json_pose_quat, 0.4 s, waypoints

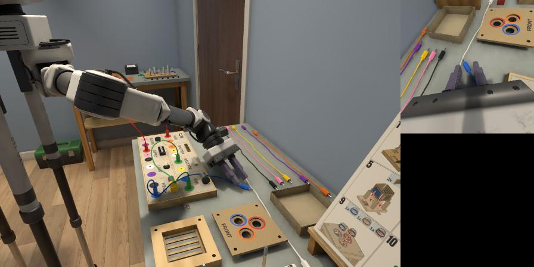R 739 -292 833, 37 -70 -61, -88 -48 1, 28. Base. Camera 455 -869 1285, 25 87 -43, 96 -28 -3
{"arm": {"position": [0.739, -0.292, 0.833], "rotation": [0.228, 0.774, -0.457, 0.375], "gripper": 0.028}, "base": [0.000, 0.000, 0.000]}

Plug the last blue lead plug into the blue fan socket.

{"arm": {"position": [0.741, -0.297, 0.825], "rotation": [0.240, 0.758, -0.483, 0.367]}}
